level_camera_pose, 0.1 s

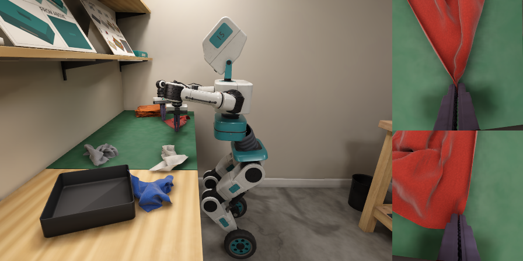R -237 425 1590, 7 99 -14, -89 0 -46, 2. L -116 425 1342, -2 99 15, 99 0 14, 4. Base. Camera 443, 1 31 95, 100 -2 0
R441606647507599486411500454002 L471606585498599515599500514004 B500500500

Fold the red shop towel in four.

R441603647507599486411500455000 L471604585498599515599500514000
